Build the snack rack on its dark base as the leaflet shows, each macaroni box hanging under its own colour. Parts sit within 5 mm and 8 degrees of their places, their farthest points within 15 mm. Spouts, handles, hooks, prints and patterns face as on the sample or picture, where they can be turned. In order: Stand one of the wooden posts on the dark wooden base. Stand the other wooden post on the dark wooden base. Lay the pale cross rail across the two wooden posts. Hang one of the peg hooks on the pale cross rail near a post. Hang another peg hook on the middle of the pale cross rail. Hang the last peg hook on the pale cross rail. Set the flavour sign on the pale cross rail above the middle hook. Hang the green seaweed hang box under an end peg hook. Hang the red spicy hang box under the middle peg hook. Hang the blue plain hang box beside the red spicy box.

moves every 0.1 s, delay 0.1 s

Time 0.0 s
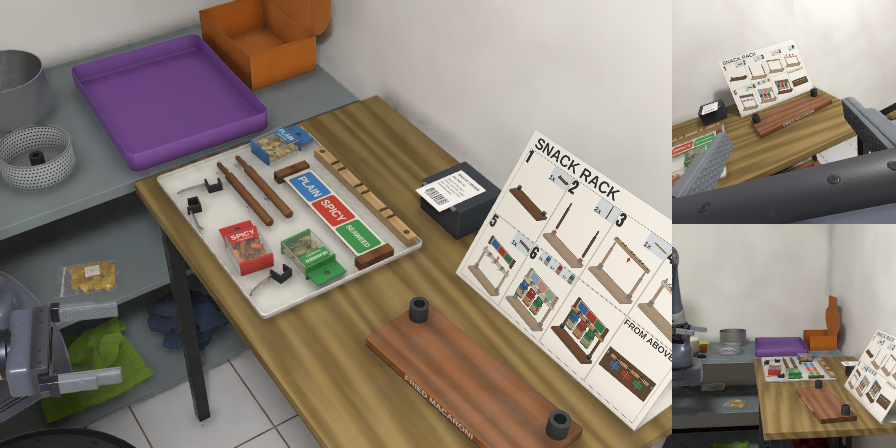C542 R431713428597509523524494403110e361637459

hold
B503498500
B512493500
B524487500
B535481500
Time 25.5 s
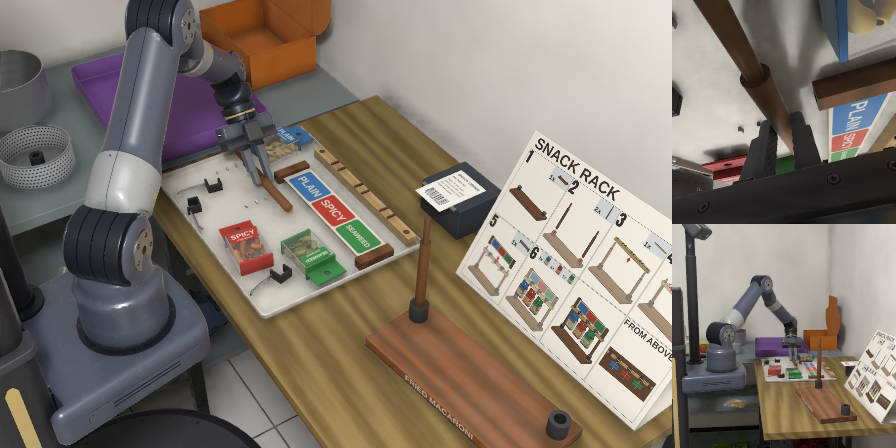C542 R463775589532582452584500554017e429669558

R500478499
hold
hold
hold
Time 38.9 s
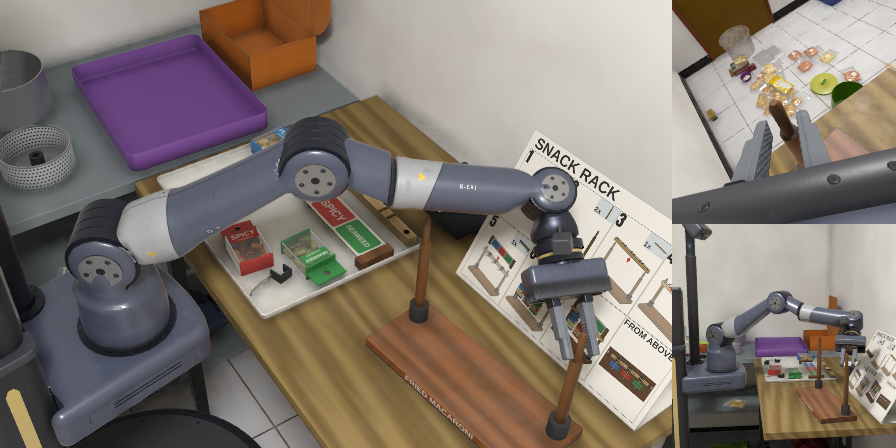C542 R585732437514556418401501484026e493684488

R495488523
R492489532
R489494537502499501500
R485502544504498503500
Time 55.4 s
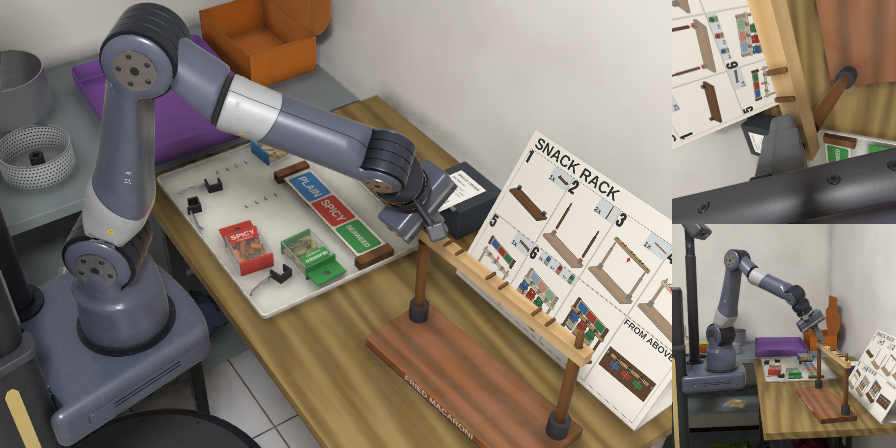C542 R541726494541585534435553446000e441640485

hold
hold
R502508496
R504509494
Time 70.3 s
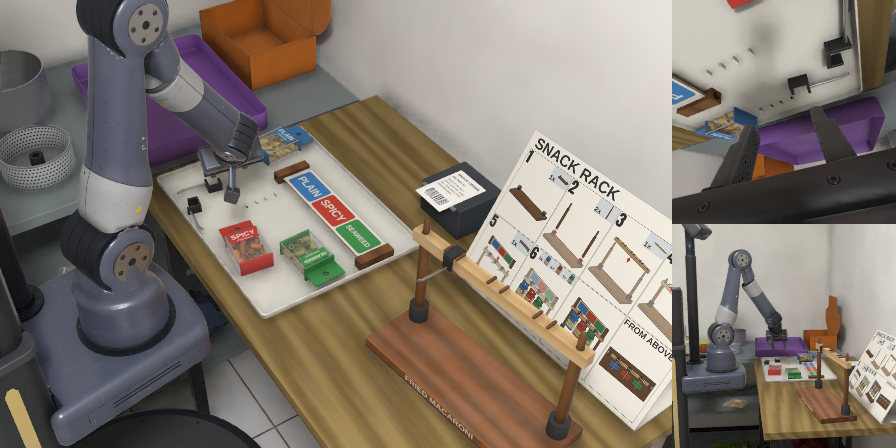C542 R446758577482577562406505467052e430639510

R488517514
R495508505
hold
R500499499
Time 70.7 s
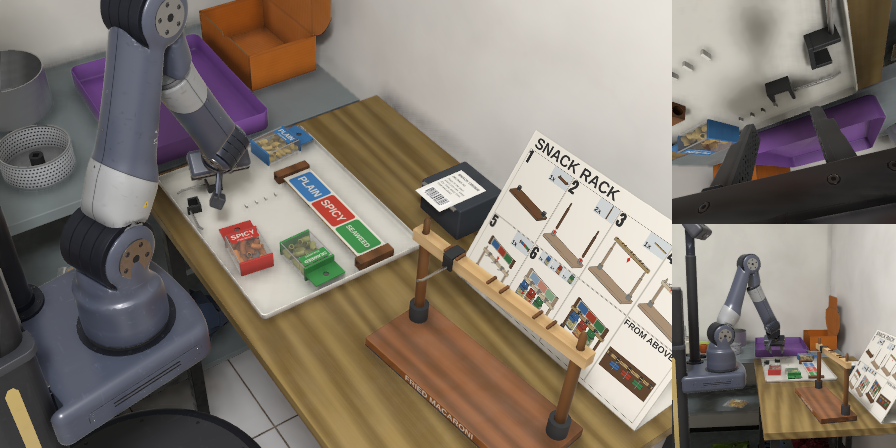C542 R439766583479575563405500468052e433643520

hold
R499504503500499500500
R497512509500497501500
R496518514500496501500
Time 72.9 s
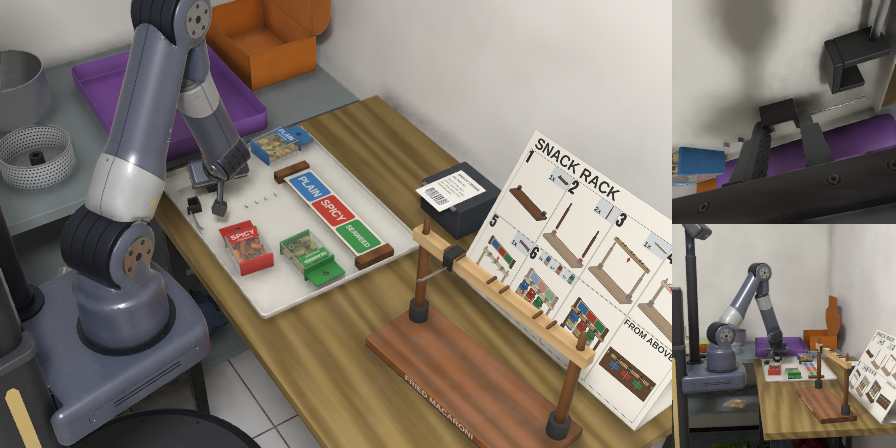C542 R436778593475575562407500463029e439653536

R500478499
R500477499
R500479499
R500487499
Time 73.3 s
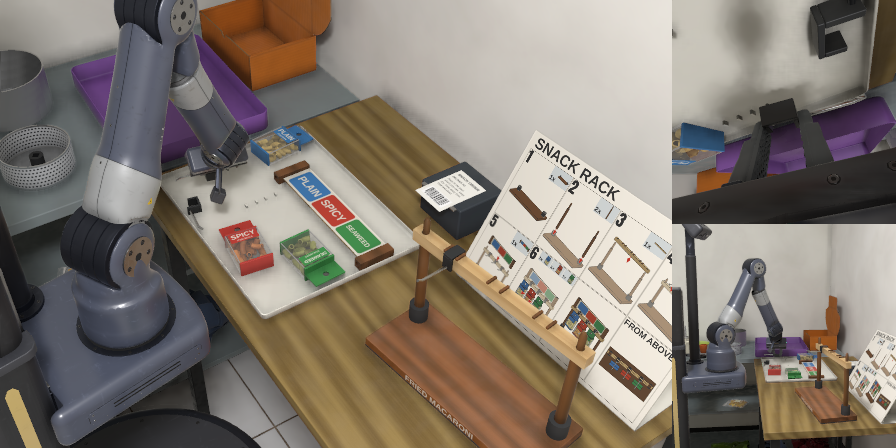C542 R436770593475575562407500463029e435647529

hold
hold
hold
R506485499502499498500
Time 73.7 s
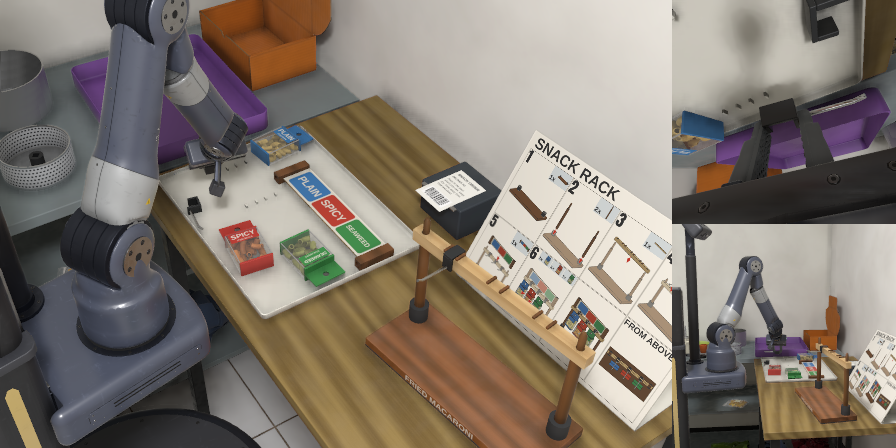C542 R436767593475575562407500463029e433646526

R514470498504498495500
R522460495506497491500
R528458493506496489500
R533458489504496487500
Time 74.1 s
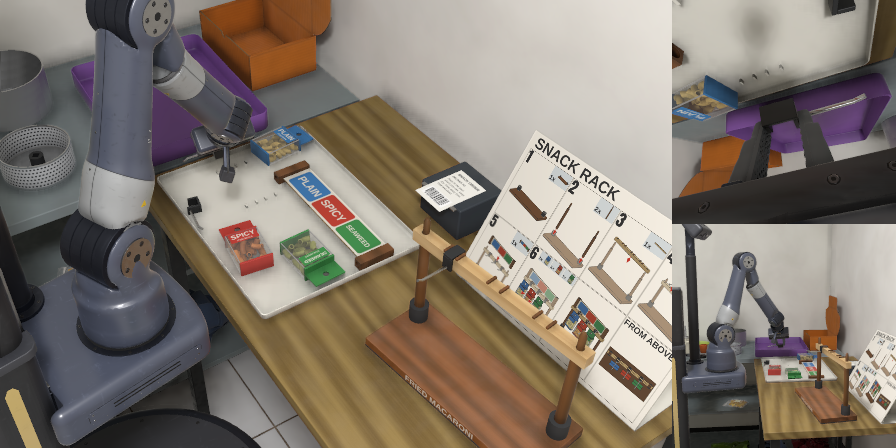C542 R443754592480573566409511460029e430641516

R536460485502496485500
R537464481501497484500
R538467478499498484500
R539470475496498484500
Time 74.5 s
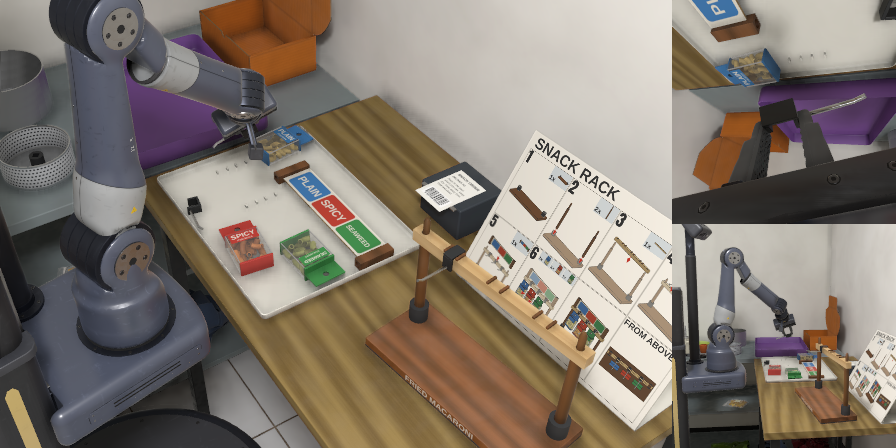C542 R459737585493574567416532456029e422636501

R541474472494499483500
R542477469493500484500
R542480467492501485500
R541483465490502485500
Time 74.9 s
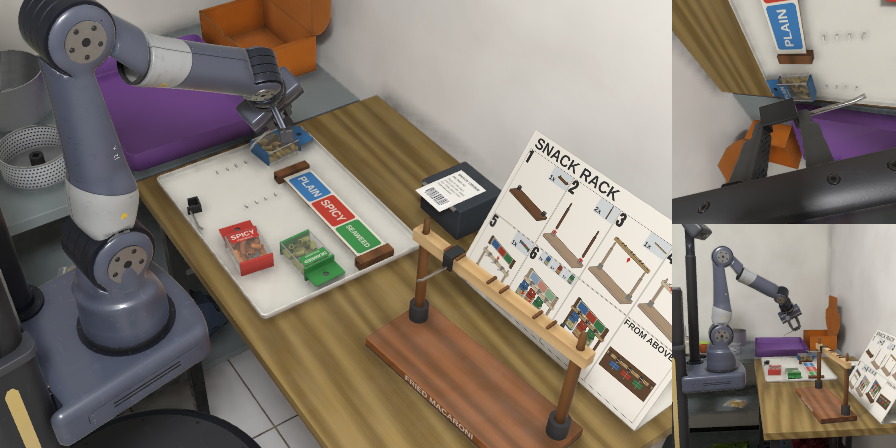C542 R477726572510579560426547451029e415635492

R541485464488503486500
R541486462487503487500
R541487461487504489500
R541489459486505490500
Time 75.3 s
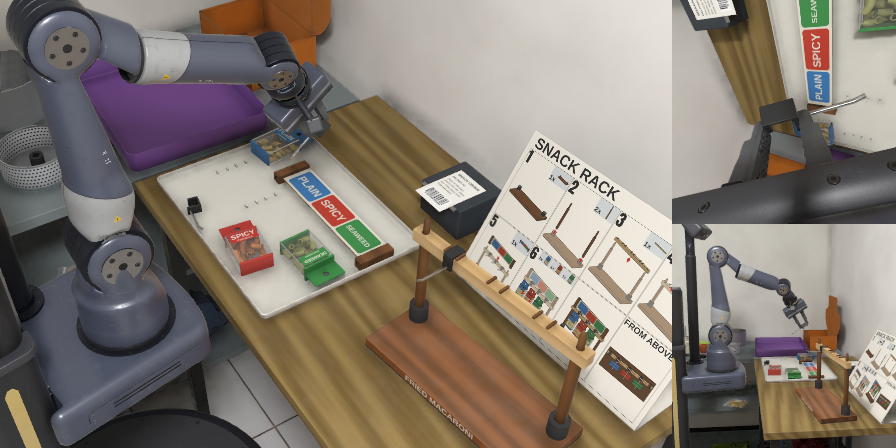C542 R494719556529584545434552445029e412635489

R540491458486505490500
R539491457485505491500
R537492457485506492500
R537493456484506493500
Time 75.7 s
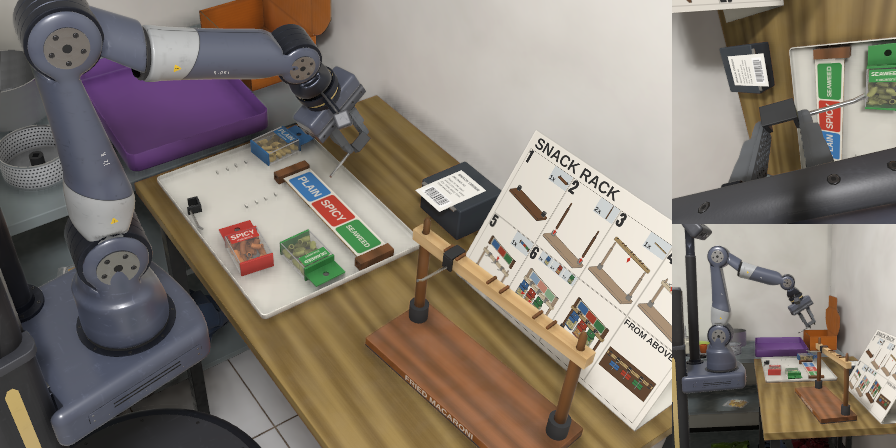C542 R511714538543587524437548439029e413635489

R536494455484506494500
R535496454484506495500
R534497454484507496500
R534498453483507496500
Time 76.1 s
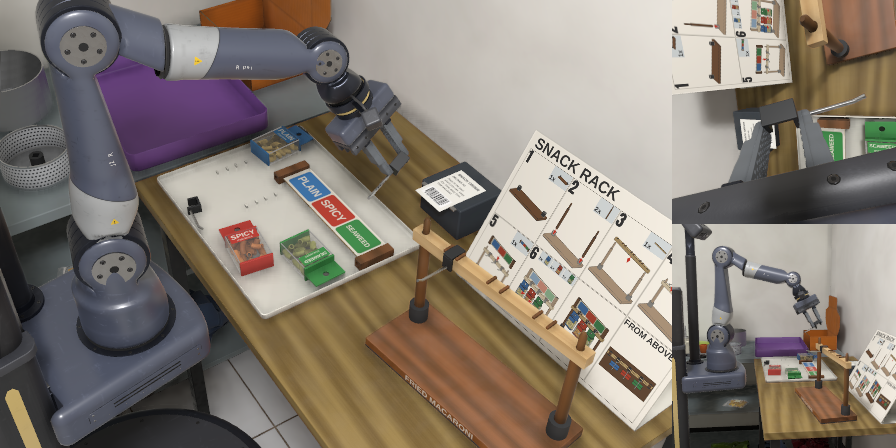C542 R527711518552586500435539435029e419635491

R533500453483506497500
R532503453484506498500
R532505452483506499500
R531508454483506499500
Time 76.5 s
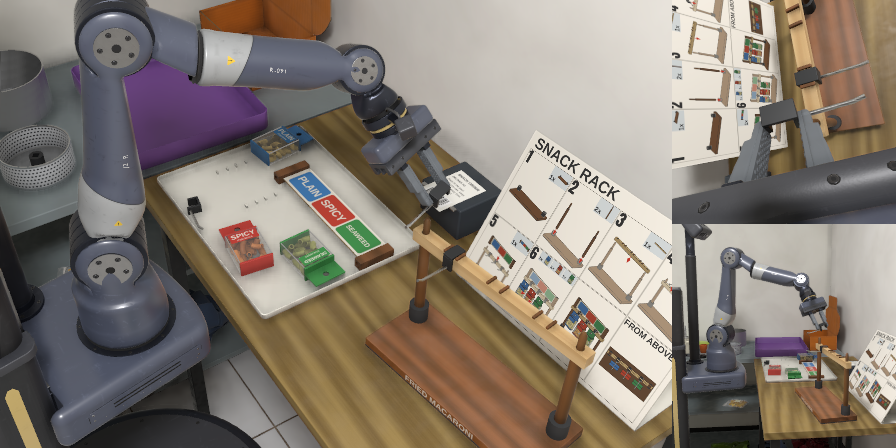C542 R541711497554580474430525433029e429637493

R530511454484506500500
R529516455484505501500
R527520457484504502500
R521523467488503502500
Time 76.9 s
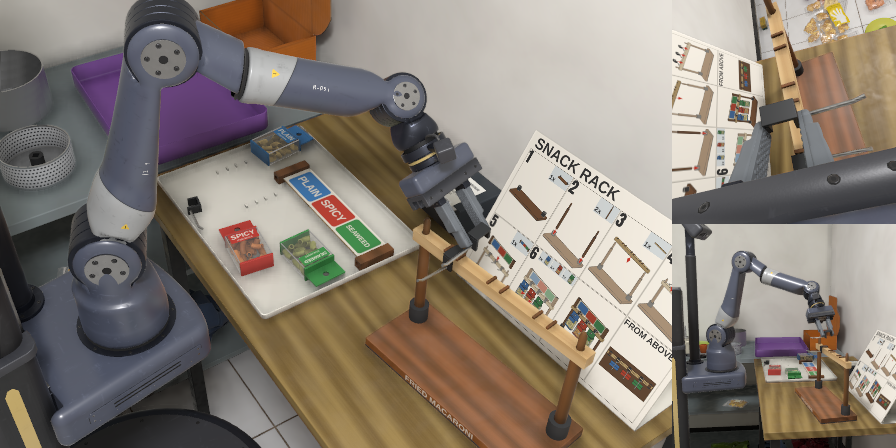C542 R554716477550572452425509435029e444641494

R515523477491502502500
R507516489
R502506498
R499501501500500500500
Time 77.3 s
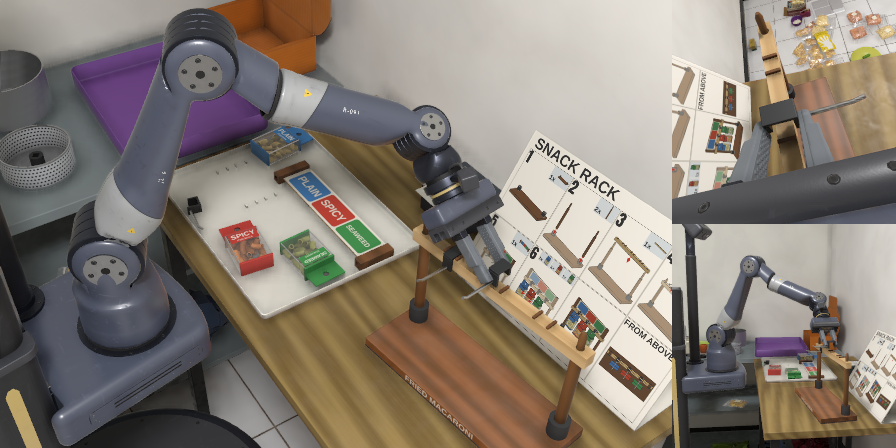C542 R559723468547567443423500437029e455646494

hold
R499501500
R499506500
R499511501
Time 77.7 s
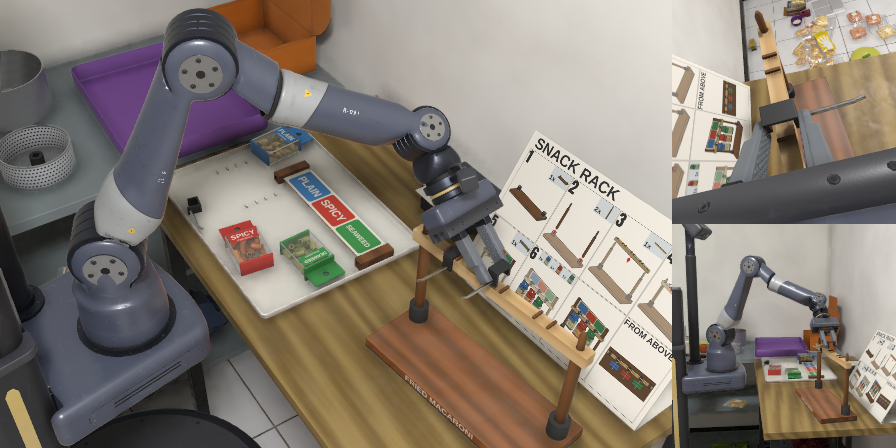C542 R559724468547567443423500437029e456646494

R500510502
R500506501
R501503501
R501502501
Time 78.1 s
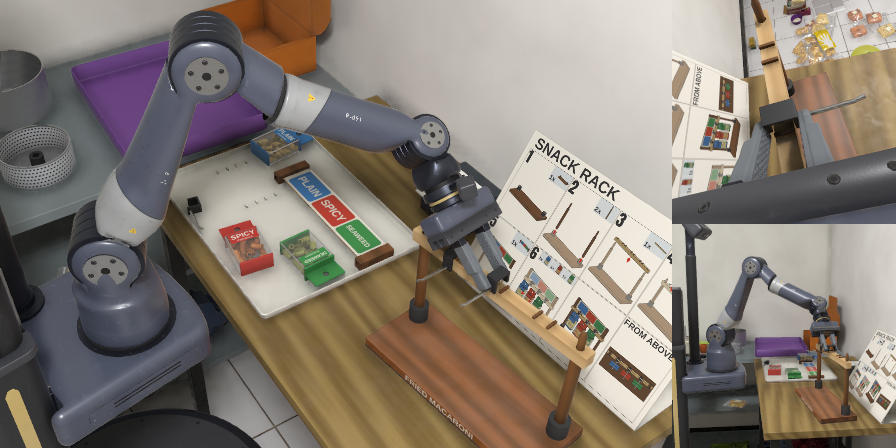C542 R559728469547567443423500436029e457647494

R501503501
R500506500
R499508500
R499509500
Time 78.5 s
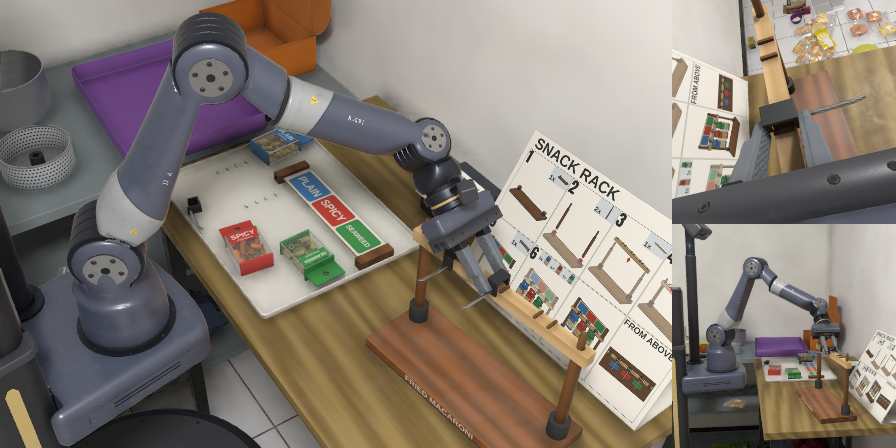C542 R560730469547567443423500437029e459648495

R499508499
R499507499
hold
hold
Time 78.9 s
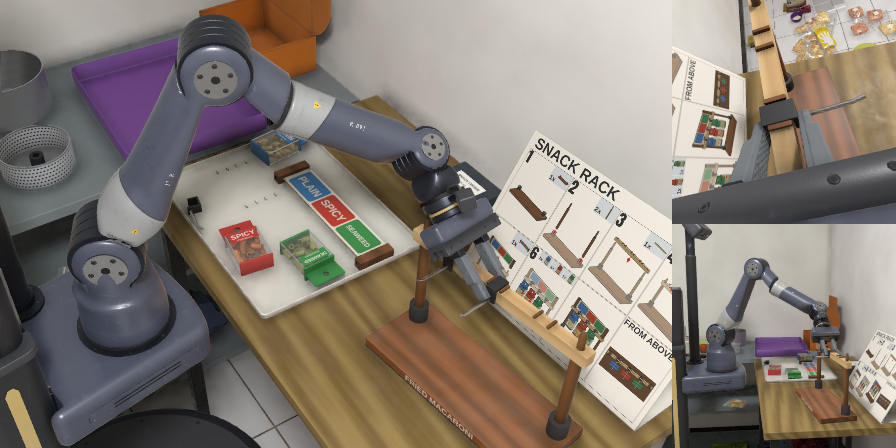C542 R560733469548567443423500436029e460649495

R499501500500500500513
hold
hold
hold
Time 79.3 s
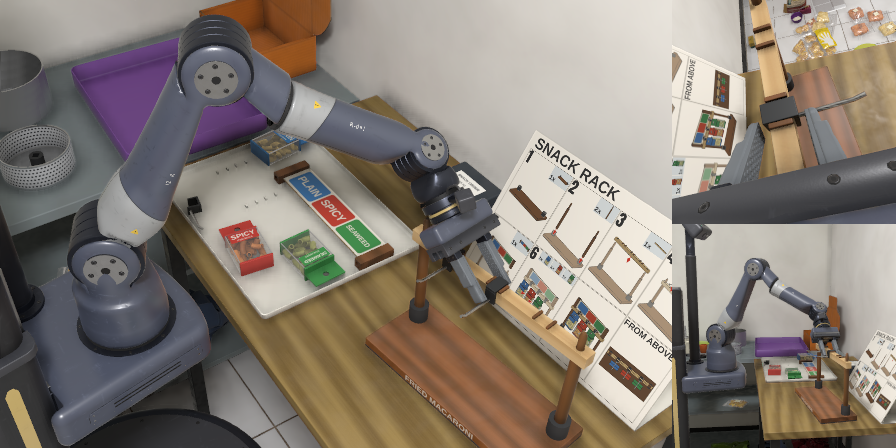C542 R559734469548567443423500436042e460649495

R499497500
R496487504
R492476509
R486469515501500501500
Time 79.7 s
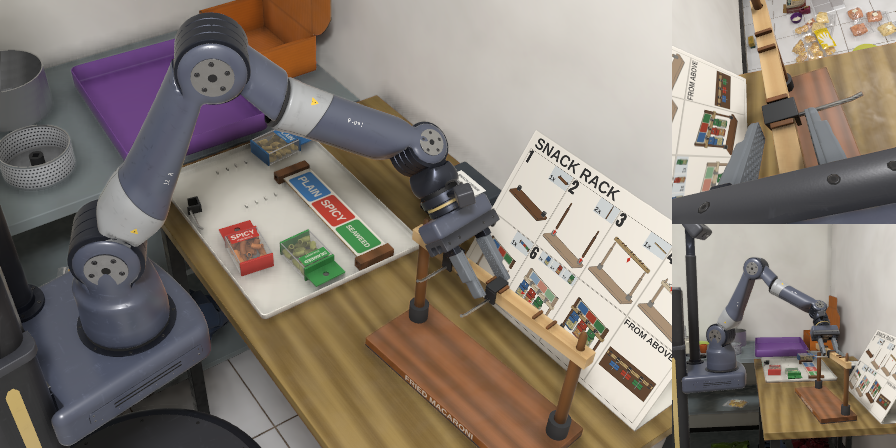C542 R558730470548567443423500436042e459648495

R481469519501499502500
R474473526503496503500
R466477533505495504510
R462483536505493506500
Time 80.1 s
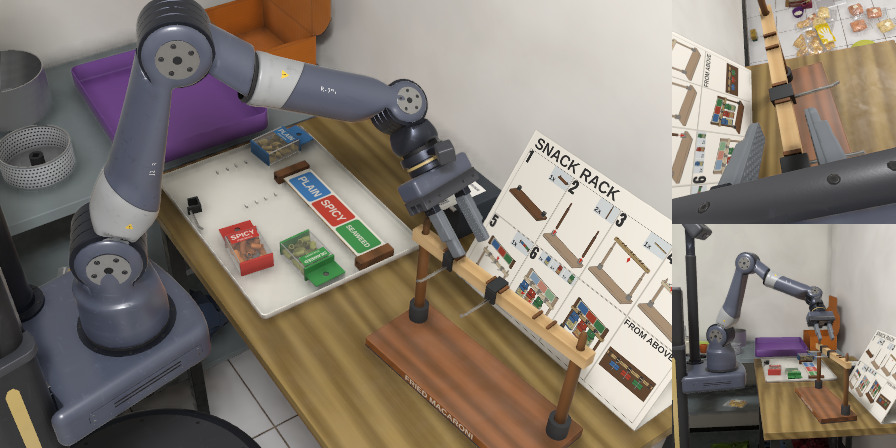C542 R549718480547570447425500434044e447642496

R460489538506492508500
R459495539506491509500
R459500540506490510500
R459505540506489511500
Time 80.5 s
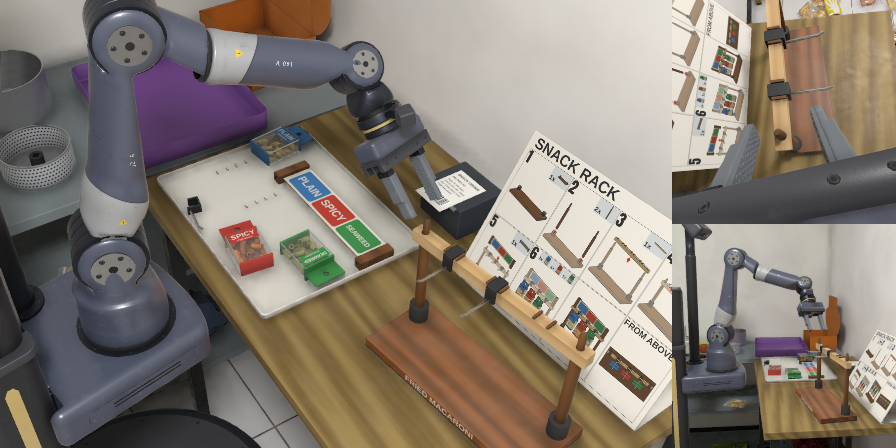C542 R532713497545579458434498425052e432637496

R459508540506489513500
R459511540506488514500
R461513540506487514500
R462514538505487514500
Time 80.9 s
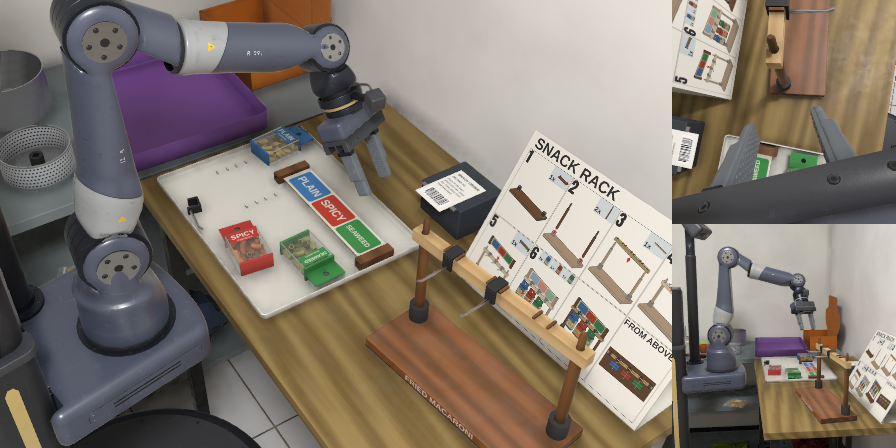C542 R514717515535589472449494414052e423636494

R464515536505488515500
R465516535504488515500
R465517535504488515500
R466517534503488515500
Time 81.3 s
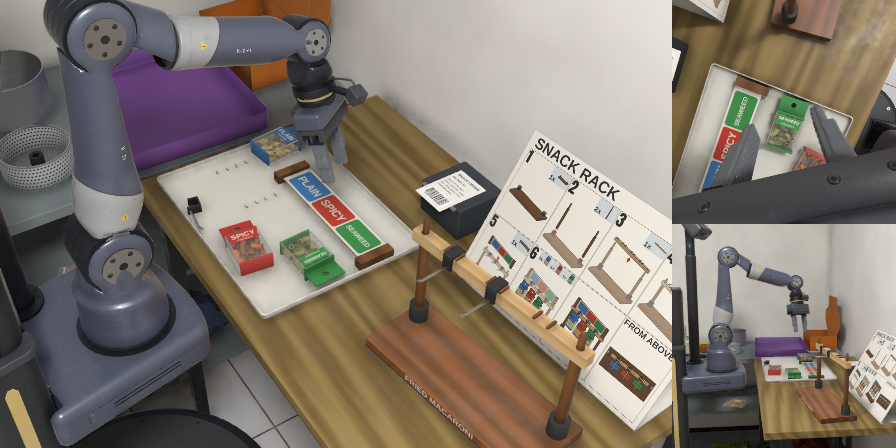C542 R499723531520597483468490406052e421636495

R466518533503487515500
R466518532503488515500
R466518532503488515500
R466518531502488516500
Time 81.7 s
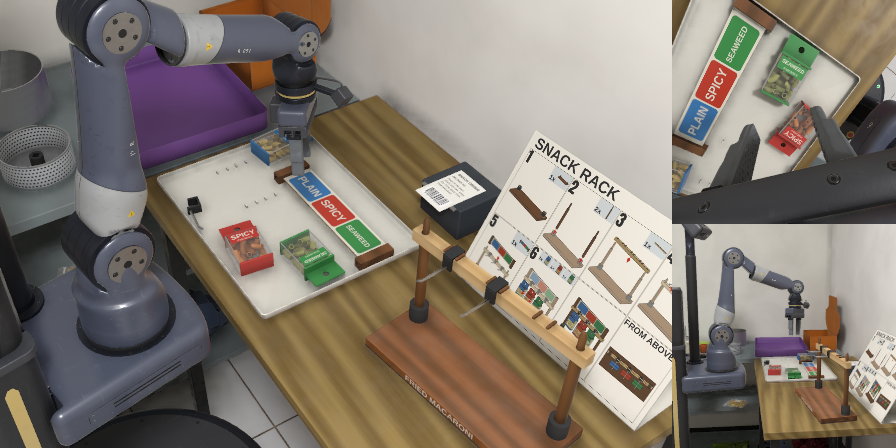C542 R484731545501599489488489401052e425636500

R466519530502488516500
R467520529502489516500
R467521528501489515500
R465523528501489516500
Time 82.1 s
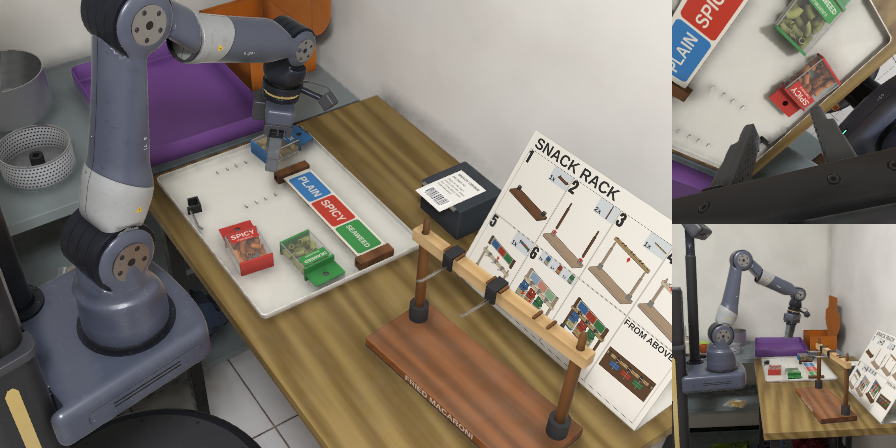C542 R469739558480597490508491401052e430639508

R465524527501490516500
R464527526500490517500
R463529524500490517500
R463532522500491516500
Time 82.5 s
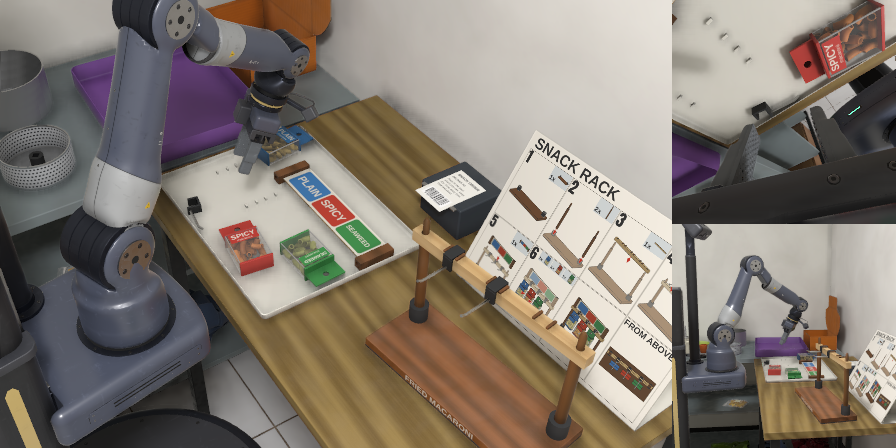C542 R453750570459590484525495403052e437645522

R464533519499493515500
R470531513499495511500
R477526507499496508500
R488514502
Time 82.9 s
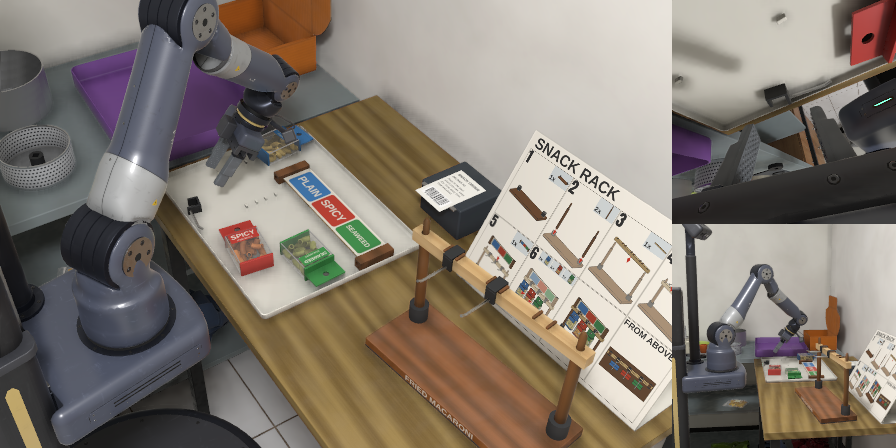C542 R439764577445580478536499407052e441655538

R496505500
hold
hold
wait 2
R501499498
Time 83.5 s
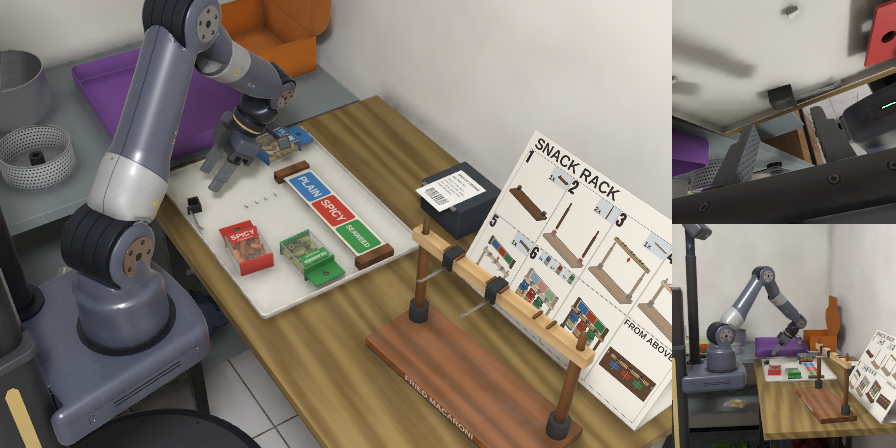C542 R437767578443579477537499407052e442658541

hold
hold
hold
R493511497
R486522494500499501500
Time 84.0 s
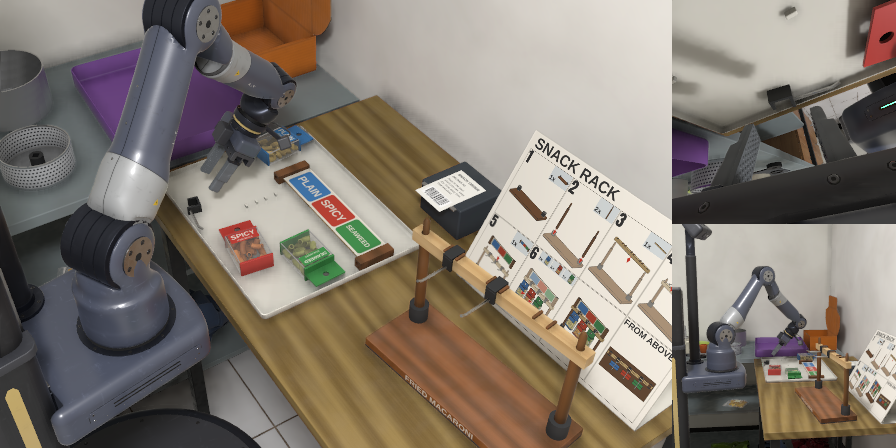C542 R437767578443579477536500407052e442657541

R483525493
R485523494
R489519495
R492513496
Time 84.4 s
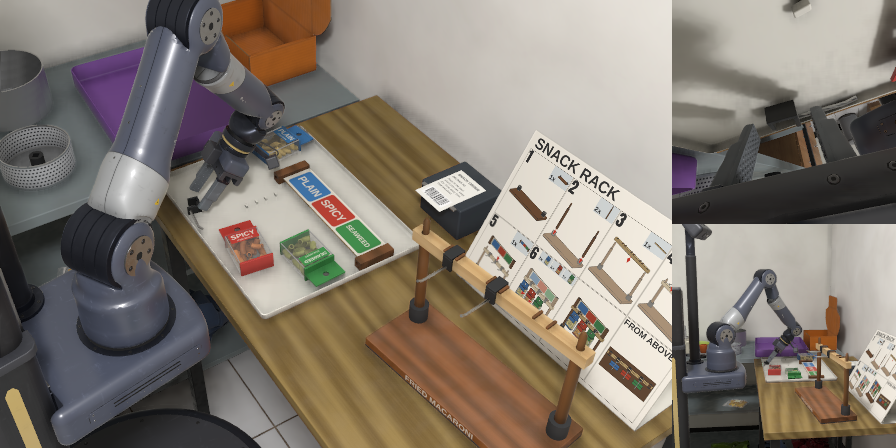C542 R430778575443579476537499407052e442661546

R495506498
hold
hold
R501499499501500500473
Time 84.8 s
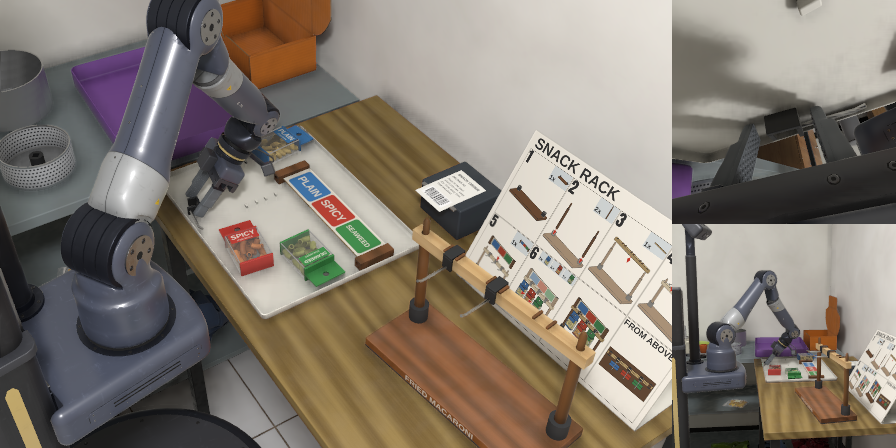C542 R429780575443579477537500407052e441663548

hold
hold
hold
hold
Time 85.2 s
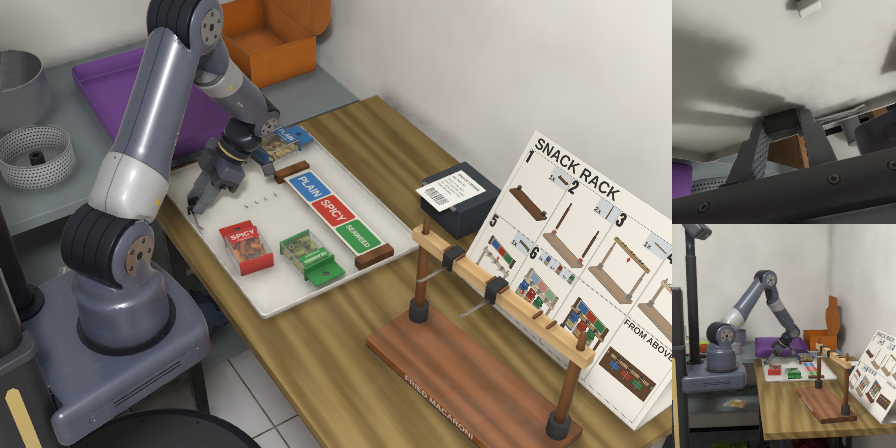C542 R429780575443579477537500407030e441662547

hold
R500498499
R500490499500500500495
R500480499
R500472499
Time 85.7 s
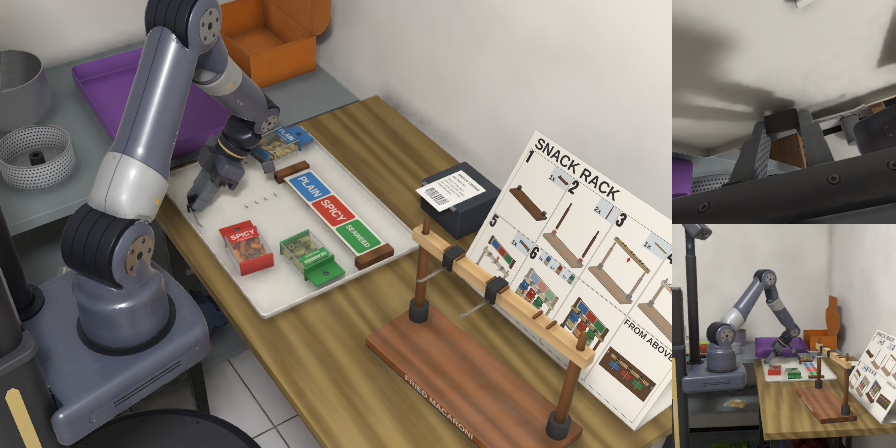C542 R429778575443579477537500407030e441661546

R499470499
R499480499
R500492499
hold
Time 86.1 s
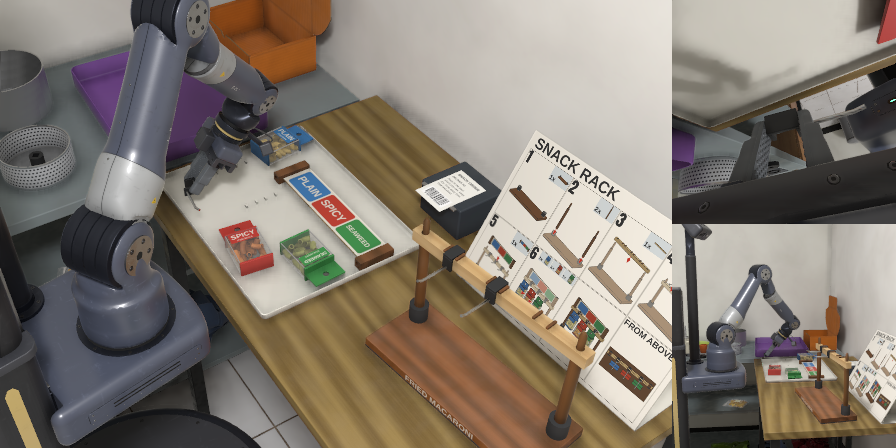C542 R429768575443579477537500407030e438655540

hold
R509488497501501497500
R519475495502503493500
R530469491504506489500
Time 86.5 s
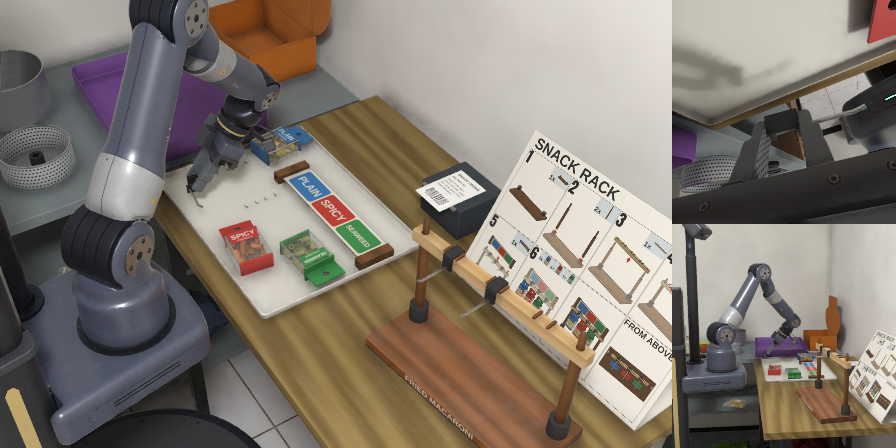C542 R431764574445581479536500407030e438654539

R539468488504507486500
R544470485504508485500
R546472483503509484500
R546474481502510484500
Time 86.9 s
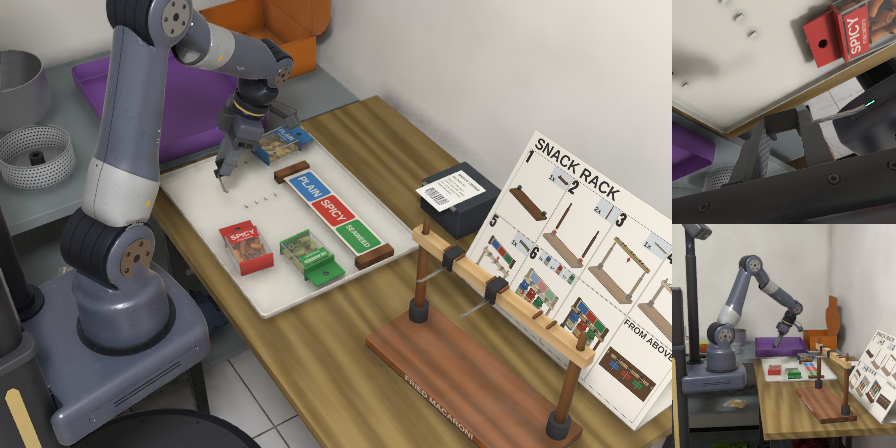C542 R449751569461591489525500403030e434645523

R546476479502510484500
R546477478502511484500
R546478477501511484500
R547478475500511484500
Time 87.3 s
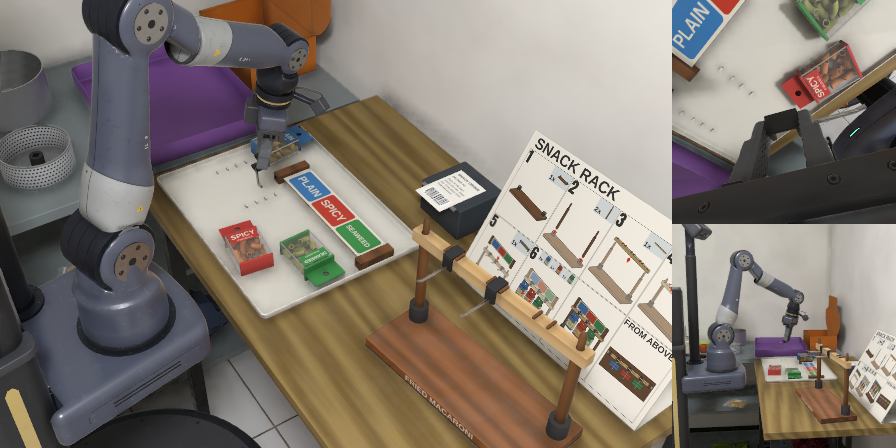C542 R469741560482598497509499400030e430639510

R546479473499511485500
R546479472499512485500
R545480471499512485500
R544480469498512485500
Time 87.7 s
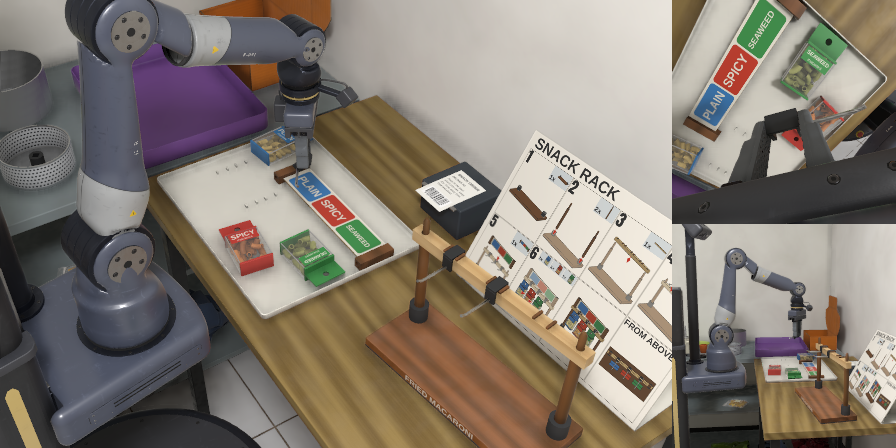C542 R489731548504600498491498400030e427637502

R545479467498512485500
R544480465497511486500
R542482465497511486500
R542482464497512487500
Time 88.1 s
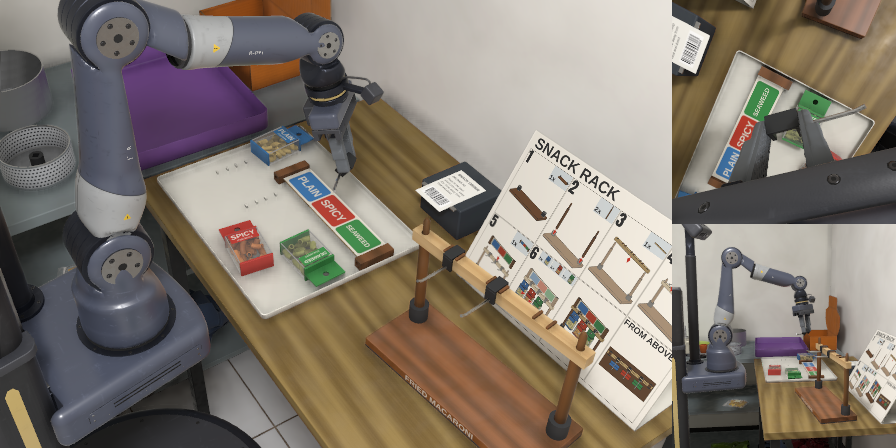C542 R507723534524597492474499404030e425636497

R542482462496512487500
R541483460495511488500
R540484459495511488500
R538486460495511489500
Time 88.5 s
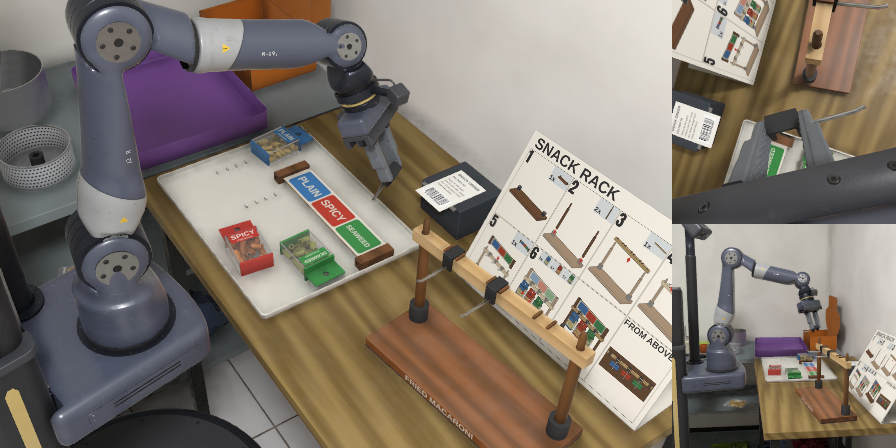C542 R525715517539590482457500410030e427637496

R539487458495511489500
R538489456495510490500
R536491456494510491500
R536493455494510491500
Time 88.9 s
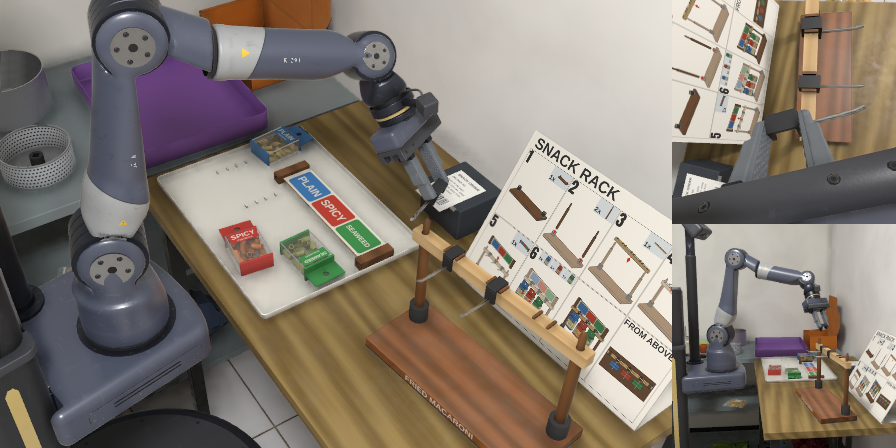C542 R541710499548582469444502417030e433638495

R535496455494509491500
R534499454494509492500
R533502453493508493500
R532507453493508494500
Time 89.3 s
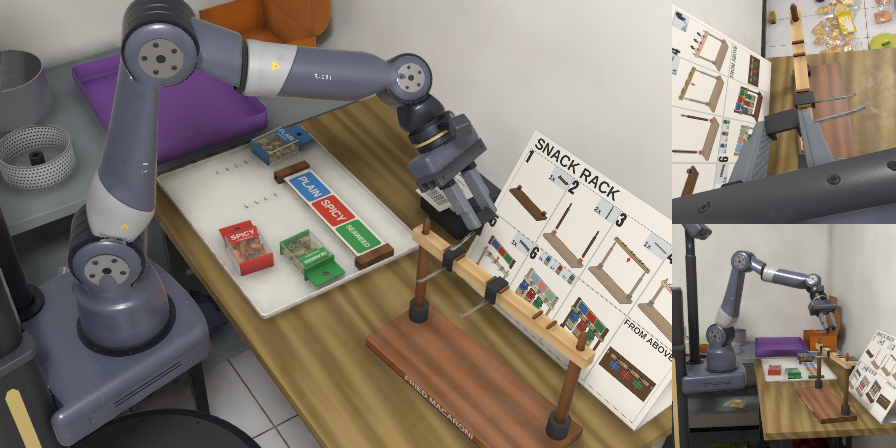C542 R556708479552573455433502426030e443641494

R531511454494508495500
R529516455495507496500
R525520458495506496500
R520524466495504497500
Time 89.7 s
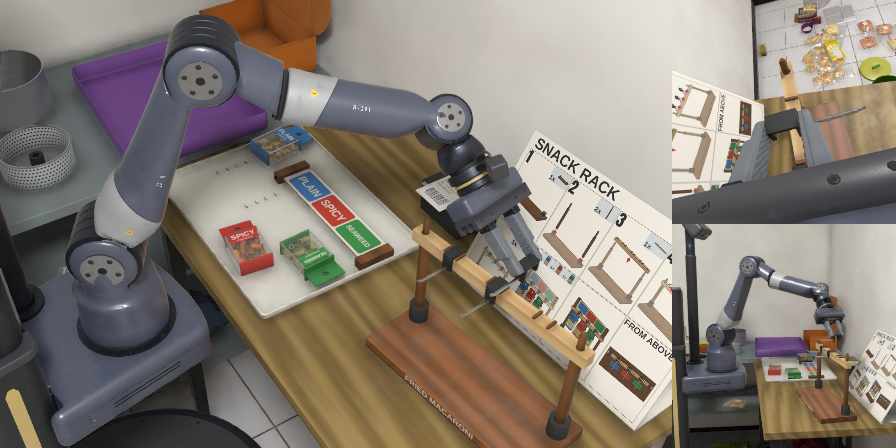C542 R569713459551565444425501434030e457647491

R514523477497503499500
R507515488
hold
R499500500
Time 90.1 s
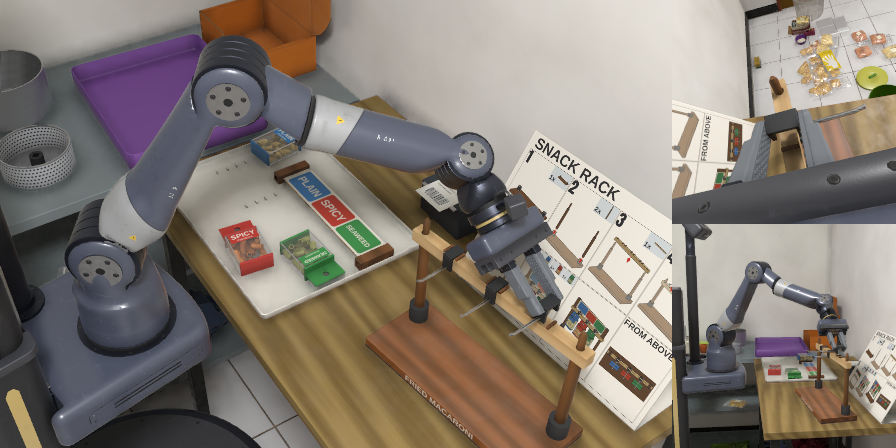C542 R574721450550562439423500437030e466652488

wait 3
R499500501
R498500501
hold
hold
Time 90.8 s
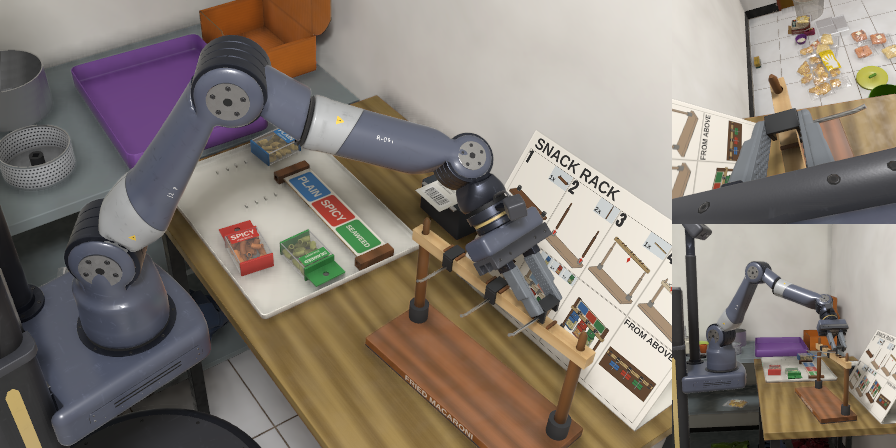C542 R574721450550562439423500437030e466652488

hold
R499505501499500499500
R500510501
R500509501
R500505501
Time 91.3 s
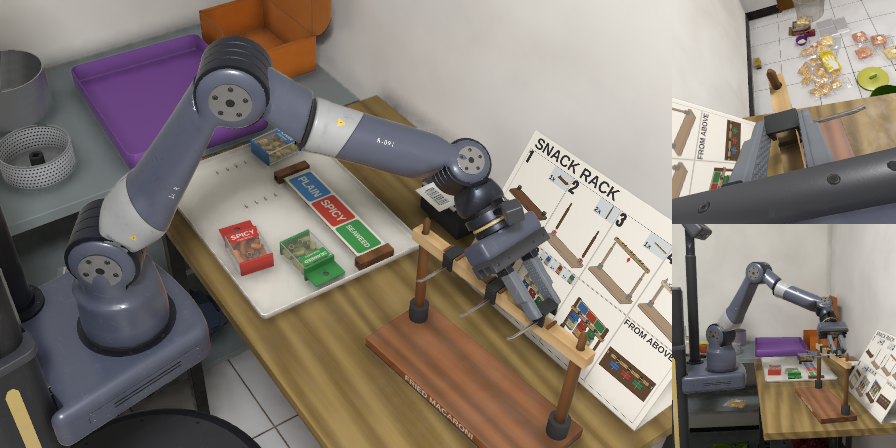C542 R574724451550561439423500437030e467653488

R500502501
R501502502
R501503501
R500505500
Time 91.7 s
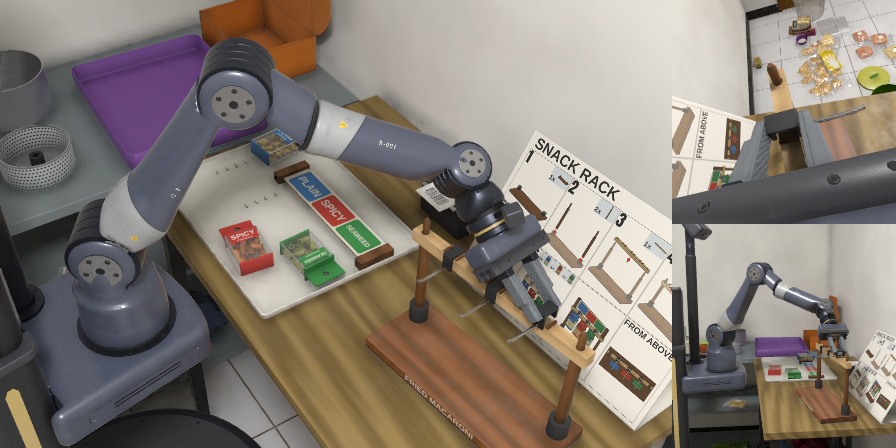C542 R574725451550561439423500437030e468654488

R499508500
R498510500
R499508500
R500506500
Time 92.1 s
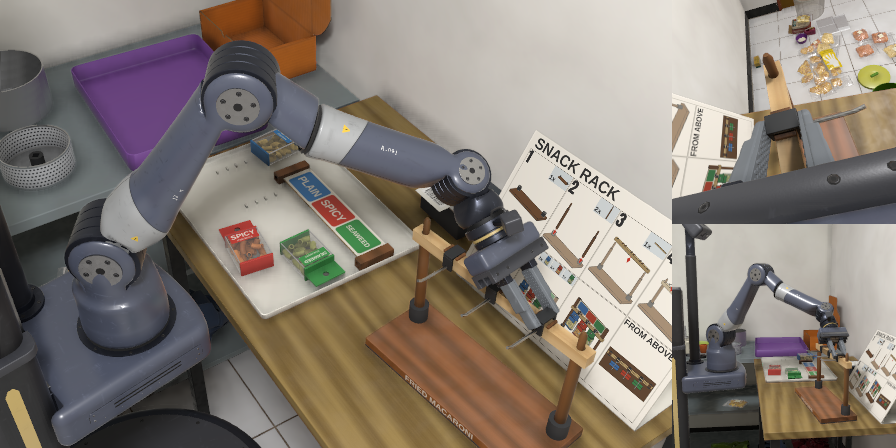C542 R574729451550561439423500437030e469655488

hold
hold
R499501500
R499499500
R500498499
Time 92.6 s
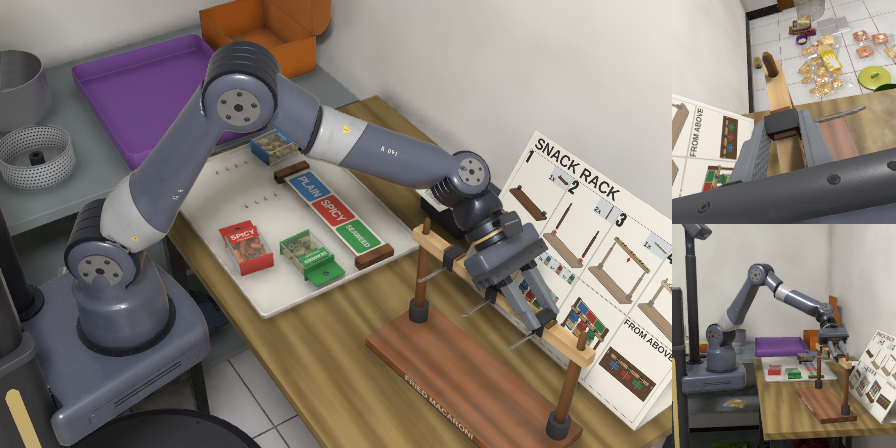C542 R574729451550561439423500437030e469655489

R501499498
R500502499
R499504500
R499504500500499500500
